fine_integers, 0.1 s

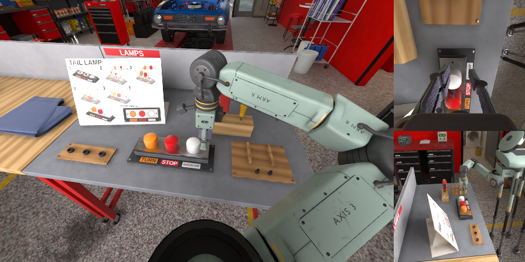R 583 30 120, 0 0 -100, -100 1 0, 41. Base. Head 8 45. Camera 236 11 509, 70 9 -71, 13 -99 0
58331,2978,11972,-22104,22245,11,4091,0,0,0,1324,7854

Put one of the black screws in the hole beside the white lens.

57518,-2275,10972,-22171,22306,21,2205,9,0,-1,1335,7851
